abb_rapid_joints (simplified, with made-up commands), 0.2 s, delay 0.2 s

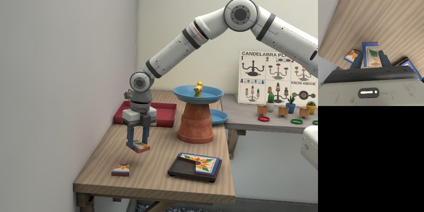R joints 17 56 77 -4 44 42, 692 -204 77, 5 -6 -100, -84 -55 -1, 49. Torso joints 524. Camera 730 1121 597, -8 -96 -28, -100 7 3
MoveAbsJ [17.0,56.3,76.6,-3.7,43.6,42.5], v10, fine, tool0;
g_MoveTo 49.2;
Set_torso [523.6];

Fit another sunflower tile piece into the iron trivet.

MoveAbsJ [15.2,46.3,99.0,-2.2,31.0,20.5], v500, fine, tool0;
g_MoveTo 40.4;
